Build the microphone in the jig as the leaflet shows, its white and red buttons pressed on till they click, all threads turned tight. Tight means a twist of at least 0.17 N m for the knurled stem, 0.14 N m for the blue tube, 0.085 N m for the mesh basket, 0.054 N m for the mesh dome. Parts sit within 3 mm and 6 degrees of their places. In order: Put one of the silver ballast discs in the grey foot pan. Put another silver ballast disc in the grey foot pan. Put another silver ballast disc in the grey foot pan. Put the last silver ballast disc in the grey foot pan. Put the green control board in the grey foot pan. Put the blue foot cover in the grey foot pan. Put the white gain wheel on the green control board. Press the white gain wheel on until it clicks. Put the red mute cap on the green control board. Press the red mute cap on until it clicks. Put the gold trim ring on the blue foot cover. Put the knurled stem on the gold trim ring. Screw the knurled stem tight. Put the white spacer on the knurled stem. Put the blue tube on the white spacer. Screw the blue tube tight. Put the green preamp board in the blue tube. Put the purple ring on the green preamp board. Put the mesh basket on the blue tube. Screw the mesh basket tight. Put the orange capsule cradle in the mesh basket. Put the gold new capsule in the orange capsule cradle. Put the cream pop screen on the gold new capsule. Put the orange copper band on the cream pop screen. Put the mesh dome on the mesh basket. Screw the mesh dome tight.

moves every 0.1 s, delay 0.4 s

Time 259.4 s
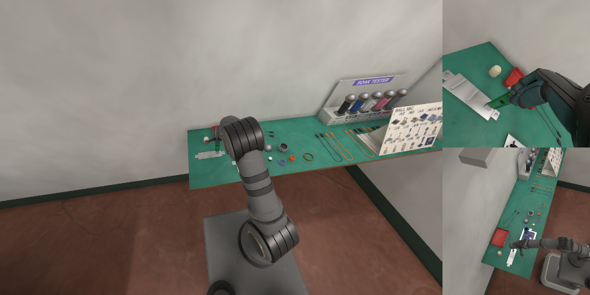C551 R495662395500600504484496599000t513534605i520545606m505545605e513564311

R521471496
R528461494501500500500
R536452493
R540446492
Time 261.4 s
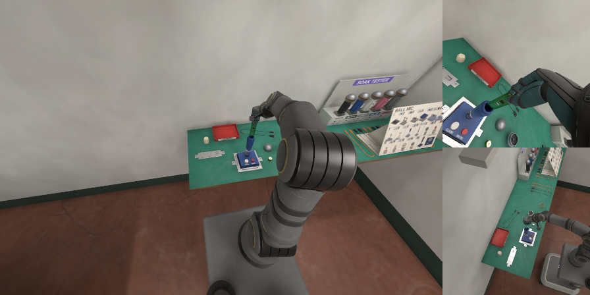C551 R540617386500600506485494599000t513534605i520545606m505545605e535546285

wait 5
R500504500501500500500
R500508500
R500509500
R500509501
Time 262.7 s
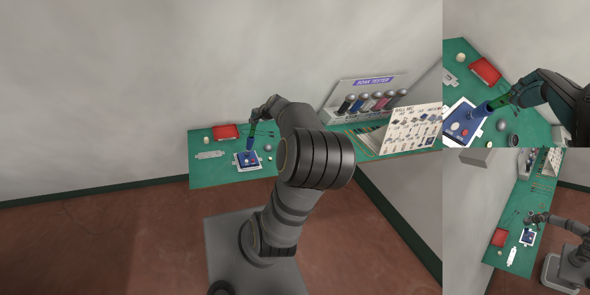C551 R540620386500600507485493599000t513534605i520545606m505545605e535547285

R500516500
R501516501
R500517501
R500517500
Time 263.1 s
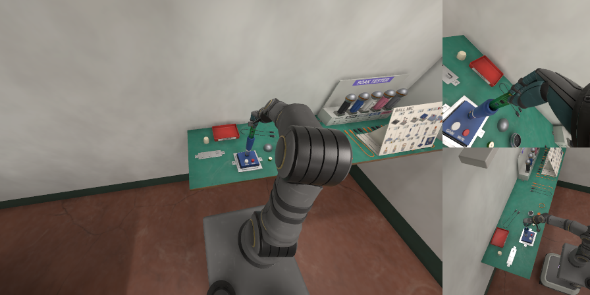C551 R540625386500600507485493599000t513534605i520545606m505545605e535547287

R500517500
R500516500
R501516501
R500516501
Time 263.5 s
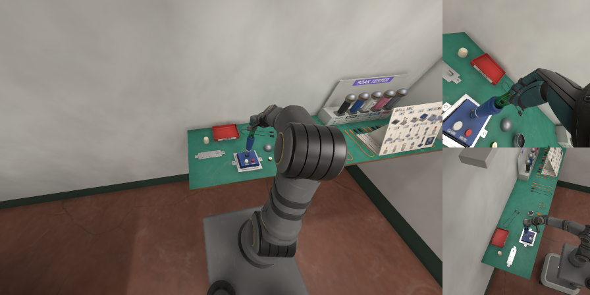C551 R540631386500600507485493599000t513534605i520545606m505545605e536548290

R500513501e500502507
R500509500e499501505
R500504500
hold
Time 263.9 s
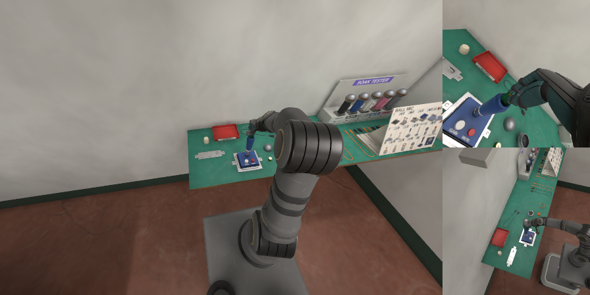C551 R540637386500600507485493599000t513534605i520545606m505545605e537549293

hold
hold
Rt500502500i500499500m500499500
Rt500499500i500499500m500499500
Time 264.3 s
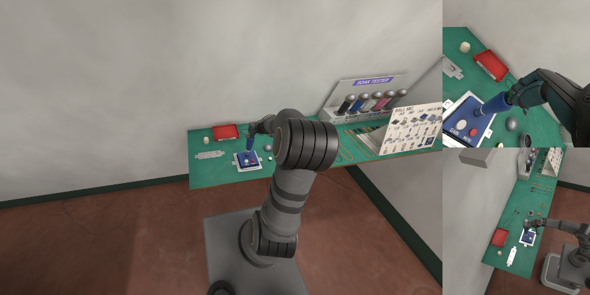C551 R540640386500600507485493599000t512534605i520545606m505545605e536550294

Ri500501500m500501500
Rt500498500i500502500m500502500
Rt500498500i500503500m500503500
Rt500497500i500504500m500504500
Rt500495500i500506500m500506500
Rt500495500
Rt501494500i500503500
hold
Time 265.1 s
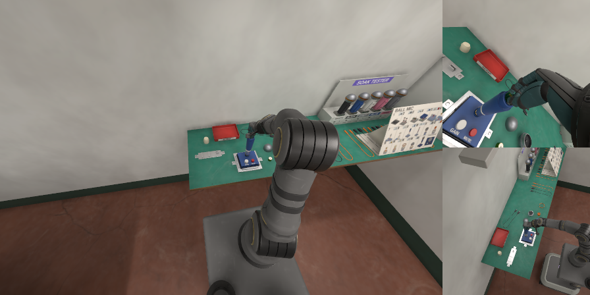C551 R540640386500600507485493599003t512531605i520547606m505547606e536550294

Rt501494501
Rt501494501
hold
hold
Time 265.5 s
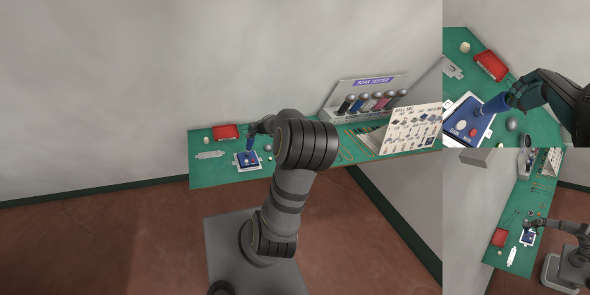C551 R540640386500600507485493599010t512529604i520553606m505552606e536550294

R500492500t501488501i500505500m500505500
R503486499500501500500t501481500i500510500m500511500
R517487498500505500500t500479499i500515499m500516499
R533498496499509500500t499486500i500516500m500516500
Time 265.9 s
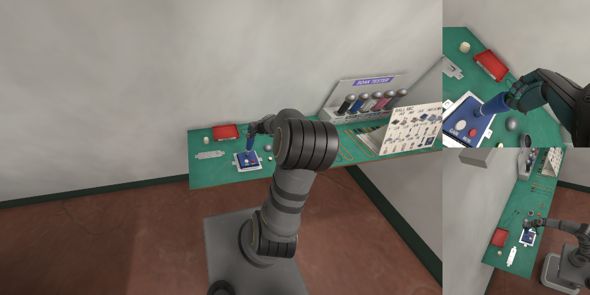C551 R540640386500600507485493599012t513528604i520553606m505552606e536550294

R546517495499512500500t499493500
R550533495498513501500t499499500i500506500
R551544494498513501500
R549547495498513500500
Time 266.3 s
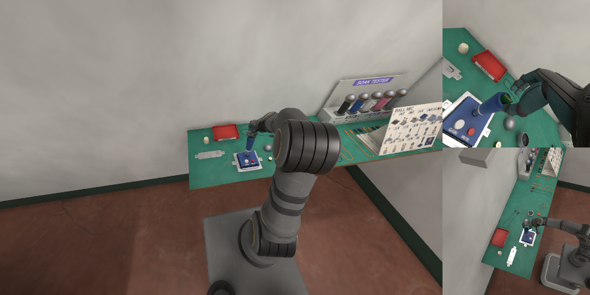C551 R544636386501600507489493599042t513509604i520564605m505565605e536549293

R546546494499512500500e539519519
R542544495499511500500e539521516
R542544494499511501500e524523522
R544545495498512501500
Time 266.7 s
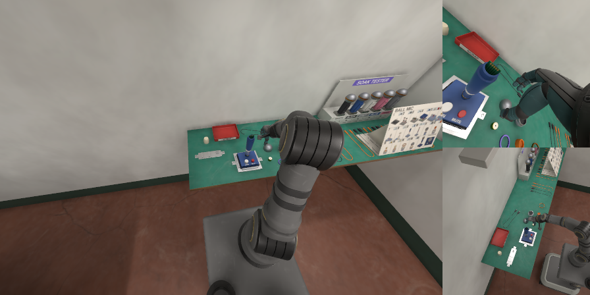C551 R562648383501600504505496600053t512506604i520573605m505573606e545553300

R544544496499512500500
R541541496499511500500
R533533497499509499500
R524524497499506500500
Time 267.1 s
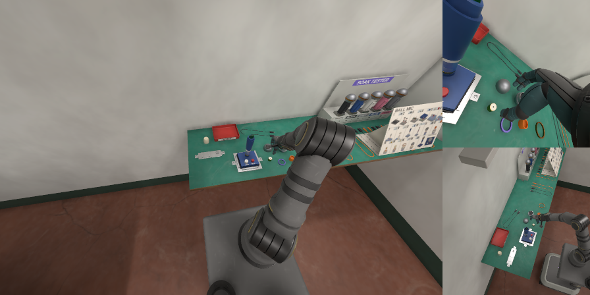C551 R578666381500600502520498598053t512506604i520573605m505573606e555562308

R515514499500504500500
hold
hold
hold
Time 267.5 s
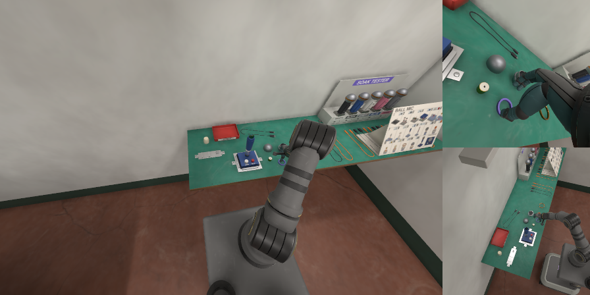C551 R592680379500600500533500595053t512506604i520573605m505573606e558571317

hold
hold
hold
R500505500
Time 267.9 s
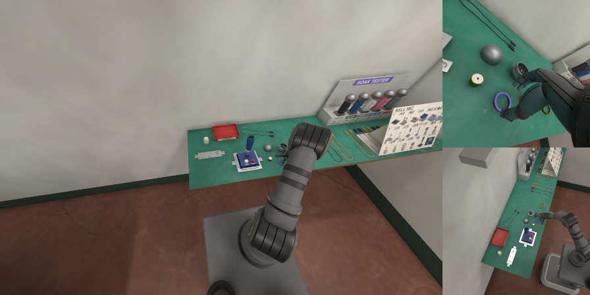C551 R595683379499600501535500594053t512506604i520573605m505573606e558573318

R501511499499500499500
R501517500
R501518500
R500515500e500511508
R500511500e501508505
R500506500
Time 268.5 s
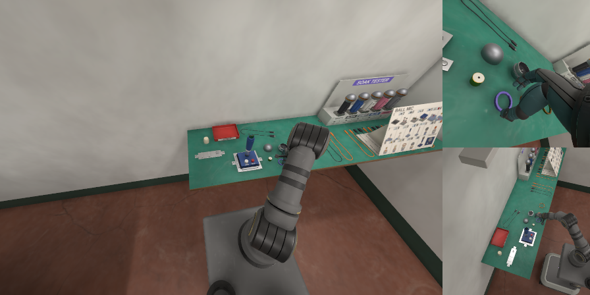C551 R595685379500600500535500594053t512506604i520573605m505573606e558575320

hold
hold
Rt500504500i500497500m500497500
Rt500506500i500495500m500495500
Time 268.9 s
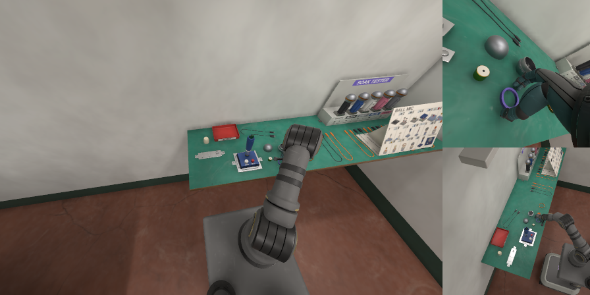C551 R595691379500600500535500594053t512506604i520573605m505573606e558579322

Rt500506500i500495500
Rt500505500i500495500m500495500
Rt500504500i500495500m500495500
Rt500504500i500495500m500495500
